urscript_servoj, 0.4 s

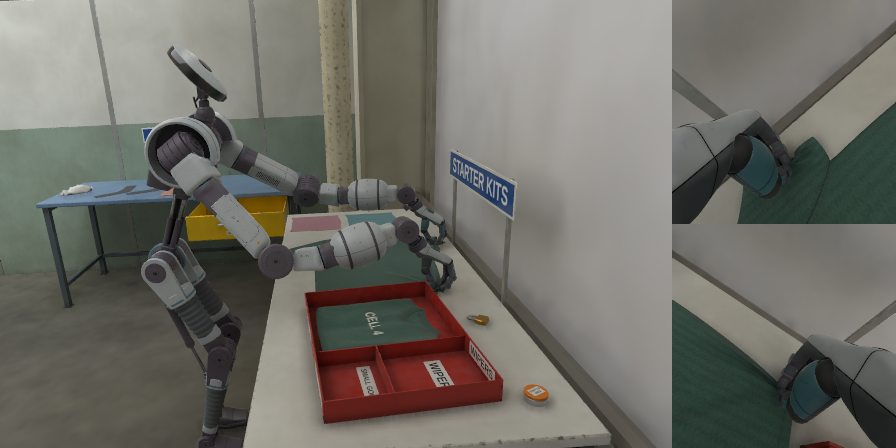R joints 55 16 -15 71 17 -67 9, 900 -271 819, 1 0 -100, 100 -1 1, 0, tips 23 52 149, 30 72 152, 6 75 152. L joints 72 11 -28 44 30 -53 -2, 994 176 819, 2 -1 -100, -98 21 -2, 0, tips 23 -52 149, 30 -71 152, 6 -71 151. Torso joints 510. Base. Camera 505 -1814 1539, 3 96 -29, 100 -4 -4
servoj([0.9614, 0.2867, -0.2532, 1.2396, 0.2904, -1.1618, 0.1573]) # right
rq_move(254) # right
set_thumb([0.023, 0.052, 0.149]) # right
set_index([0.030, 0.072, 0.152]) # right
set_middle([0.006, 0.075, 0.152]) # right
servoj([1.2513, 0.1926, -0.4895, 0.7661, 0.5244, -0.9246, -0.0398]) # left
rq_move(255) # left
set_thumb([0.023, -0.052, 0.149]) # left
set_index([0.030, -0.071, 0.152]) # left
set_middle([0.006, -0.071, 0.151]) # left
set_torso([0.510])
set_base([0.000, 0.000, 0.0000])

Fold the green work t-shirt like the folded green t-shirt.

servoj([0.9518, 0.2893, -0.2521, 1.2555, 0.2901, -1.1685, 0.1603]) # right
rq_move(255) # right
set_thumb([0.024, 0.067, 0.143]) # right
set_index([0.029, 0.057, 0.148]) # right
set_middle([0.006, 0.069, 0.151]) # right
servoj([1.2350, 0.2022, -0.4889, 0.8001, 0.5205, -0.9390, -0.0290]) # left
set_thumb([0.024, -0.066, 0.144]) # left
set_index([0.029, -0.057, 0.148]) # left
set_middle([0.006, -0.066, 0.151]) # left
